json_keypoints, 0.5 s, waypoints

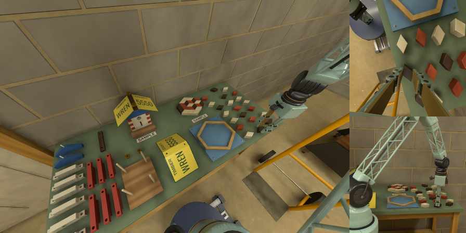R 717 -11 41, 0 0 -100, 81 59 0, 33. Base. Camera 45 250 671, 54 34 -77, 53 -85 0
{"arm": {"points": [716.7, -11.6, 161.5, 695.1, -27.2, 41.4, 738.0, 4.4, 41.5]}, "base": [0.0, 0.0, 0.000]}

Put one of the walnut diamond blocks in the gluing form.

{"arm": {"points": [715.9, -10.9, 173.8, 699.1, -23.8, 53.7, 734.0, 1.9, 53.9]}, "base": [-0.1, -0.3, 0.000]}
